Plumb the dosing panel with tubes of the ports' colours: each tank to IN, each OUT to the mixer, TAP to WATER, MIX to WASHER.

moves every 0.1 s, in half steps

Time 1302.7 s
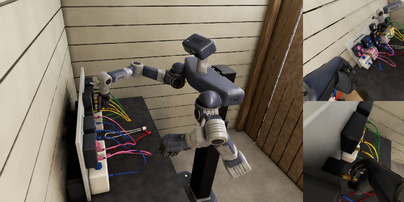C530 R420691545484589457489542590018t515531624i523563625m506563625r490540566l479539559e478642604 L519652409483596522595522480012t515472624i516434625m506456575r490460566l479461559e593669411

R521504500499504508500t501508498i500496499m500496499r500500499l500500499
R508504501t502516495i499492498m500492497r500500497l500500498
R501502502500502500500t500497501i500501501m500500501r500500501l500500501
Ri500503501m500503501
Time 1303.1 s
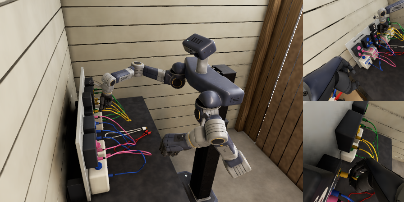C530 R422692545479588457489541590005t516539622i523558624m506559624r490540564l478539558e478643606 L519652409483596522595522480012t515472624i516434625m506456575r490460566l479461559e593669411

R501500502t499490503i501505501m500504502r500500502
Rt499500501i500496500m500497501
Rt500505500
Rt500507500m500494500
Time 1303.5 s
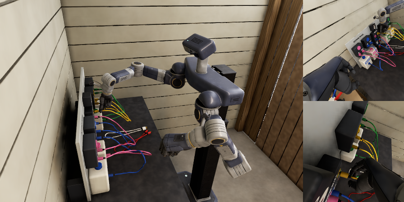C530 R422692545479588457490541590014t515532625i524560626m506561626r490540566l478539560e478643605 L519652409483596522595522480012t515472624i516434625m506456575r490460566l479461559e593669411

Rt500506500i500494500m500494500
Rt500505500m500493499
Rt500506500m500493499
R501498502t500508499i500500499m500493499
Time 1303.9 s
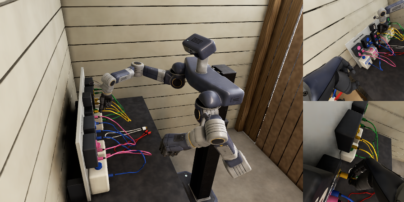C530 R422692545479588457490541591003t515537626i524556626m507555627r490540566l478539560e478643605 L519652409483596522595522480012t515472624i516434625m506456575r490460566l479461559e593669411

Rt500505499m500492498
Rt500513496i499492498m499492496r500500499l501500499
Rt501522491i497488496m498489493r500500497l501500497
Rt503531486i496484494m498485491
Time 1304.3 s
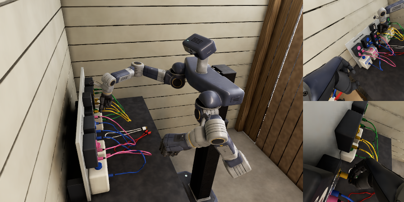C530 R422692545479588457490541591002t515538626i524555626m507555627r490540566l479539559e478643605 L519652409483596522595522480012t515472624i516434625m506456575r490460566l479461559e593669411

Rt504536482i496482492m498482489r500500497l501500497
Rt504535483r500500497l501500497
Rr500500497
Ri491486494r500500497l500500498
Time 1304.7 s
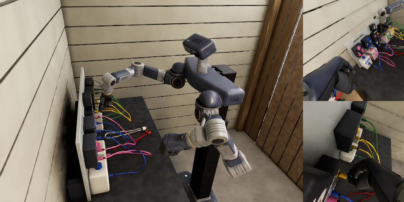C530 R422692545479588458490541591000t515539625i529552625m507554627r490540561l479539555e478643606 L519652409483596522595522479012t515472624i516434625m506456575r490460566l479461559e593669411

Rr500500497l500500498
Rl500501498
Ri495482492r500501498l500501498
hold
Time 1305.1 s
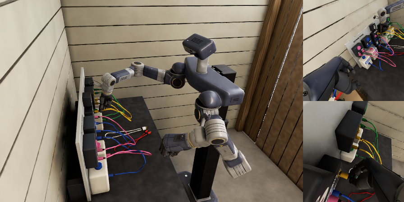C530 R422691545479588457490541591000t514540625i524555626m506553625r491540559l479539553e478643605 L519652408483596522595522480012t515472624i516434625m506456575r490460566l479461559e593669411

Rr499501498l500501499
R497500500t507543475i493479489m498479487r499501499e499494493
R490500498t507545473i492478489m497478487l500501499
R480500496m498478486r500502499l500501499
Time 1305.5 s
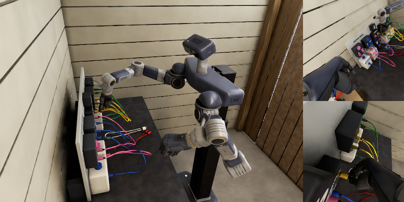C530 R422692545480588458490541591000t514540625i525554626m506553625r490541557l478541552e478642605 L519652409483596522595522480012t515472624i516434625m506456575r490460566l479461559e593669411

R470500496i493477488
R462500496
R459502493t508545473
R459502493
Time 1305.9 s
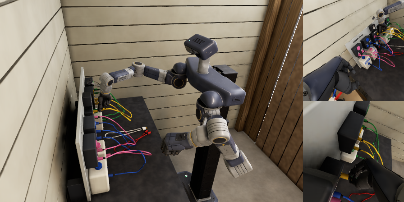C530 R420691545480589458490541591000t513540625i525553626m505553625r490543556l478542551e478643602 L521651409482596522595522479012t515472624i516434625m506456575r490460566l479461559e593669411

hold
R468504493m499478487
hold
hold
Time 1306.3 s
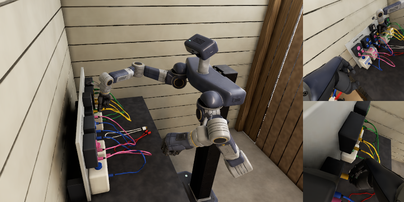C530 R419691545481589458490541591000t513540625i524553626m505553625r490543556l478542551e477643601 L521651409482596522595522479012t515472624i516434625m506456575r490460566l479461559e593669411

R475504495
R485502497
R494502500498500501500
R504500502500500500500t508544473
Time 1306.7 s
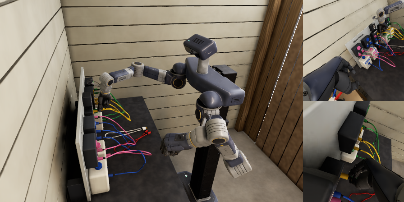C530 R420691545480589458490541591000t513540625i525553626m506553625r490543556l478542551e478643603 L520651409483596522595522480012t515472624i516434625m506456575r490460566l479461559e593669411

R507500502t506533482i495485492m499485491r500499502l500499501
R507498502t503515494i497494497m500494497r500498506l501498506e500490500
Rt502492499i499509499m500510500l501498505e501492502
Rt501488500i499510500m499511501r500499507
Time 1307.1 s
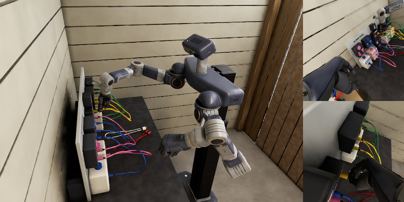C530 R420691545480589458490541591000t514540624i525554626m507554625r490541560l479540554e478641604 L519652408483596522595522480012t515472624i516434625m506456575r490460566l479461559e593669411

Rt502487500i499512500m500513501l500500502
Rt500492500i500506500m500506500r500499503l500500502
Rt500498500i500501500m500501500r500500502
Rt500501500m500498500l500500502
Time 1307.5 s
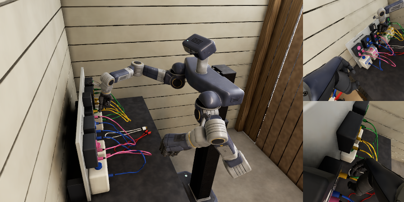C530 R421691545480589458490541591023t515528624i524566625m506566625r490540565l479539557e478641605 L519652409483596522595522480012t515472624i516434625m506456575r490460566l479461559e593669411

R504498505
R511492507i500499500
R523484515
R531480518
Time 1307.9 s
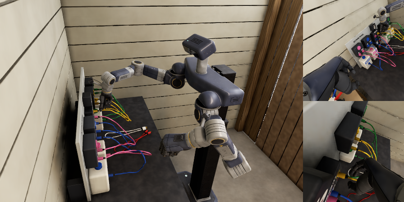C530 R423689546480589458490541591020t515529624i524564625m506564625r490540566l478539559e479641607 L519652408483596522595522480012t515472624i516434625m506456575r490460566l479461559e593669411

R528480518
R523484515
R513492510
hold
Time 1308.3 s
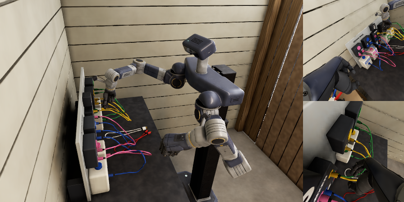C530 R428686549480589458490541591020t515529624i524564625m506564625r490540566l478539559e481640611 L519652409483596522595522480012t515472624i516434625m506456575r490460566l479461559e593669411

hold
hold
hold
R503498503t500499500i500502500m500502500 L501498504
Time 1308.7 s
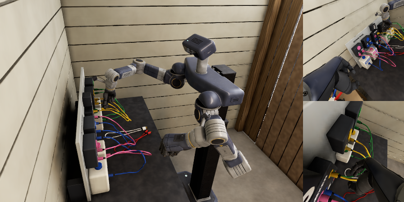C530 R428686549481589458490541591020t515529624i524564625m506564625r490540566l478539559e481640611 L519652409483596522595522480012t515472624i516434625m506456575r490460566l479461559e593669411

R508496503 L496500511
R516496507t500498500i500502500m500502500 L488504520
R529492509 L477508538
R542490512e511492522 L466510553
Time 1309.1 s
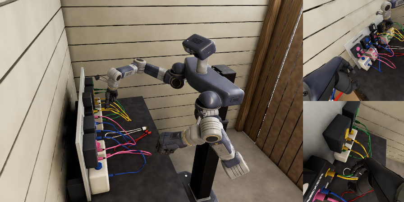C530 R431685550480589458490541591024t515527624i524566625m506566625r490540566l478539559e482639613 L516653413483596522595522480012t515472624i516434625m506456575r490460566l479461559e592671411

R550488515e515486527 L460512564
R553486515e518478527 L458512565
R560486517500498500500e520480530 L463510558
R564488519500496500500e519500534 L471508546
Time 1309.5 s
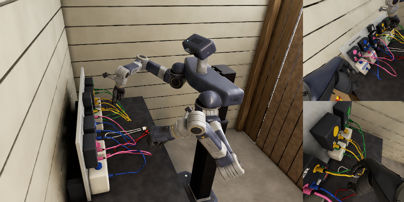C530 R444682553480588458489541591025t515527624i524566625m506566625r490540566l478539559e486635619 L506656427483596522595521479012t515472624i516434625m506456575r490460566l479461559e587673410

R565492523500488500500e517520535 L482506531
R562498526500480500500e521528543 L490504519
R557504530500472500500e528520545 L495500510
R552508530500466500500
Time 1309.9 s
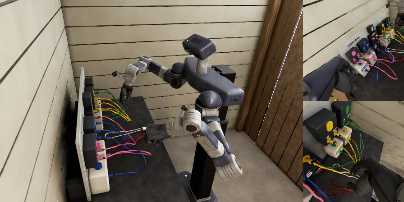C530 R456682558486588456477541588025t515527624i524566625m506566625r490540566l478539559e491639629 L504657430483596522595522480012t515472624i516434625m506456575r490460566l479461559e585673410

R550508528500466497500e539506548
R550508528500466497500e543504547
R547508528500468500500e545504543
R543508526500470500500e546502542
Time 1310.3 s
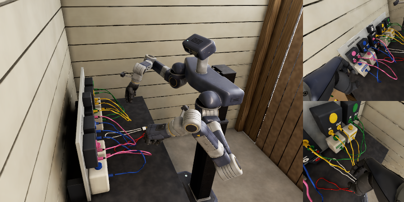C530 R468684564499589453453541578025t515527624i524566625m506566625r490540566l478539559e500641639 L504657430483596522595522480012t515472624i516434625m506456575r490460566l479461559e585673410

R534506518500478500500e538492528
R520504512500486500500e527488519
R510502505
R504500502
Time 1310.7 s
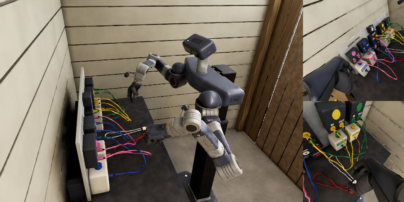C530 R472685566503589454446541574025t515527624i524566625m506566625r490540566l478539559e507639644 L504657430483596522595522480012t515472624i516434625m506456575r490460566l479461559e585673410

hold
hold
hold
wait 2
L504500499
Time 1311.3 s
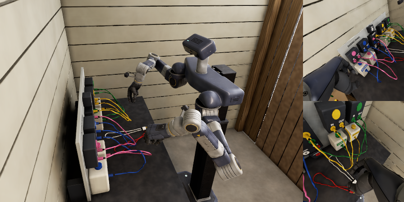C530 R472685566503589454446541574025t515527624i524566625m506566625r490540566l478539559e507639644 L504657430483596522595522479012t515472624i516434625m506456575r490460566l479461559e585673410

hold
L503498500
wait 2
Rt500499501i500502501
Rt500491502i499512502m499492494
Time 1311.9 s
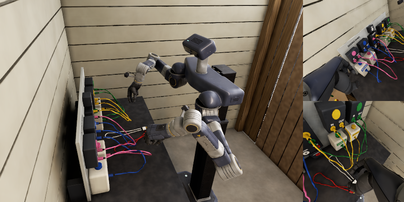C530 R472685566503589454446541574026t515526625i524568626m506566625r490540566l478539559e507639644 L504657430483596522595522480012t515472624i516434625m506456575r490460566l479461559e585673410

Rt500477502i497526502m499479476
Rt500467499i494533498m500478460
Rt500470497i493527496m501487459
Ri494515496m501497477
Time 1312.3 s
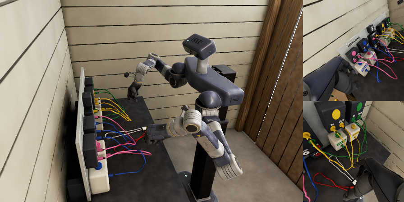C530 R472685566503589454446541574066t515493624i517603625m506543581r490540566l478539559e507639644 L504657430483596522595522480012t515472624i516434625m506456575r490460566l479461559e585673410

Rm500499491
Rm500500495
hold
R503500503500496500500t500503501i500497501
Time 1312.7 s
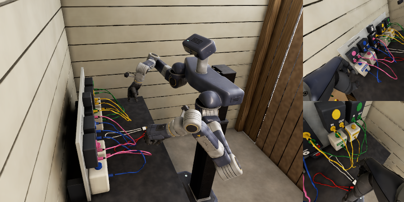C530 R472685566504589454446541574071t515488623i515606624m506543574r490540566l478539559e507639644 L504657430483596522595522480012t515472624i516434625m506456575r490460566l479461559e585673410

R504504502501492502500t500509503i500490503m500500498r500500498l501500499
R507508502504486505500t500502501i500497501m500501500r500500499l501500500
R510512499504476507500t500498500i500501500r499500500l500500501
R511514501505468509500t500497499i500503499m500500501r500500501
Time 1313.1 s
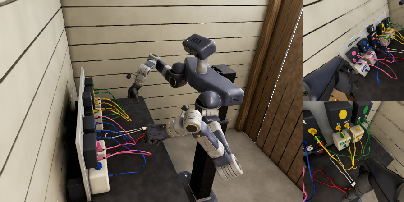C530 R473687566506590456437537568066t515492624i515601625m506544574r490540565l479539559e508641645 L504657430483596522595522480012t515472624i516434625m506456575r490460566l479461559e585673410

R513518502505466509500
R513518500505466509500t500501500e517514514
R513518500506466510500i500501500e519512516
R513518500506466510500t500502501i500501500e518514511
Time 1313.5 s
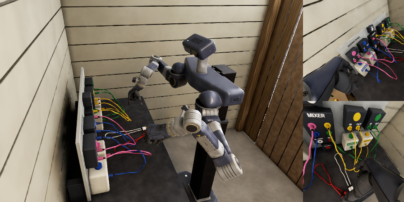C530 R476692566511592463417529548065t515492624i515601625m506543574r490540566l478539560e512644648 L504657430483596522595522480012t515472624i516434625m506456575r490460566l479461559e585673410

R513518500505466509500
R513518500505464509500t500505501i500498500
R513518500506464510500t500511502i500492502m500500498r500500498l501500498
R514518501506466510500t500501500i500501500m501500500r499500500l501500500
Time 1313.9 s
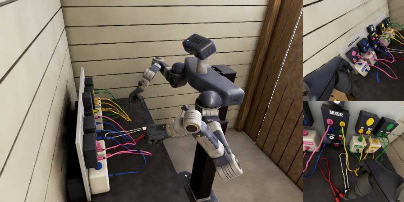C530 R478696566513595471405521524055t515499626i515594627m506543573r490540565l479539559e516649651 L504657430483596522595522480012t515472624i516434625m506456575r490460566l479461559e585673410

R514518501505466509500t500504501i500497501m500500499r500500499l500500499
R513518500505466509500t500497499i500504499m500500501r500500501l500500501e527512513
R513518500506466510500t500501500i500501500
R513518500506466510500t500506501i500496501m500500498r500500498l500500498
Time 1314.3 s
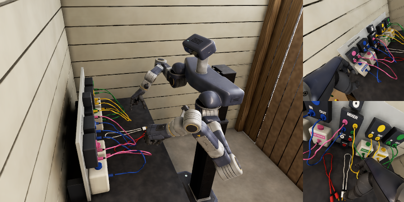C530 R481700566513597479401513499057t515498625i515597626m506543574r490540566l479539559e522652653 L504657430483596522595522480012t515472624i516434625m506456575r490460566l479461559e585673410

R513518500505464509500t500499499i500501499m500500501r500500501l501500500
R514516501505464509500t500499499m500500501r500500501l500500501
R514518501505466509500i500503498r500500501
R514518501505466509500t500498500e529510507
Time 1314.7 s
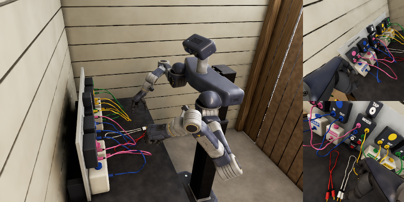C530 R483704566511598485403508476056t515499625i515596626m506543575r490540566l479539560e529656656 L504657430483596522595522480012t515472624i516434625m506456575r490460566l479461559e585673410

R514518498506466510500t500506501i500494501m500500499r500500499l500500499e528506508
R514518498505466512500t500502500i500497500m500500499r499500500l501500500e528500508
R514520501505464509500t500503500i500495501r500500499l501500499e526504506
R514518501505464509500t500507500i500491500m500500497r500500497l500500498e524506503
